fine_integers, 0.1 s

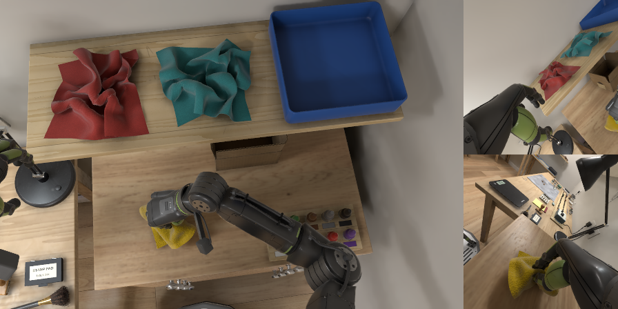R 462 -43 69, 1 0 -100, 9 100 0, 3, tips 12 31 125, 24 47 125, 7 51 126, -10 43 56, -22 42 51. L 500 134 442, 21 -3 -98, -92 34 -21, 48, tips 15 -15 124, 24 -78 125, 6 -78 125, -9 -41 66, -21 -39 60. Base. Camera 277 -144 1044, 31 -8 -95, -22 -98 1
46197,-4274,6855,1383,31306,-34,299,1235,3139,12531,2422,4740,12478,663,5135,12628,-1009,4269,5569,-2197,4203,5088,50049,13428,44166,-17043,24380,-2248,4794,1470,-1529,12412,2379,-7822,12539,646,-7824,12511,-949,-4055,6577,-2117,-3910,5952,0,0,0

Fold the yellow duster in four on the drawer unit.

46084,-5228,5848,1376,31316,-40,0,1814,6687,11036,1818,3341,11740,433,3508,11653,-1020,4251,5579,-2141,4129,5118,50054,13425,44167,-17039,24374,-2233,4805,1476,-1515,12413,2376,-7867,12540,651,-7811,12565,-952,-4069,6578,-2087,-3914,5899,0,3,-2
